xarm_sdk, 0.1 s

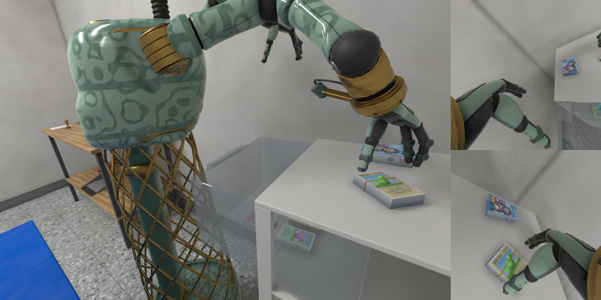R 438 -372 274, 0 0 -100, 100 1 0, 78, tips 13 -6 105, 18 85 106, 3 85 105. L 369 -53 462, 0 0 -100, -100 0 0, 81, tips 13 10 103, 18 -89 104, 3 -89 105. Camera 139 -664 446, 7 93 -36, 99 -11 -9
right.set_servo_cartesian([437.8, -371.5, 273.7, 179.9, -0.1, 90.7])
right.set_gripper_position(825)
right.move_thumb(12.5, -6.0, 104.5)
right.move_index(17.8, 84.7, 105.5)
right.move_middle(3.4, 85.0, 105.2)
left.set_servo_cartesian([368.5, -52.7, 461.8, 179.9, 0.1, -90.0])
left.set_gripper_position(850)
left.move_thumb(12.7, 10.3, 103.3)
left.move_index(17.8, -89.0, 104.3)
left.move_middle(3.5, -89.5, 105.3)

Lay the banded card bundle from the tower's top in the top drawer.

right.set_servo_cartesian([437.6, -371.5, 242.1, 180.0, -0.1, 90.7])
right.set_gripper_position(826)
right.move_thumb(12.7, -6.3, 104.5)
right.move_middle(3.4, 84.4, 105.3)
left.set_servo_cartesian([369.2, -53.2, 461.5, 180.0, 0.1, -90.0])
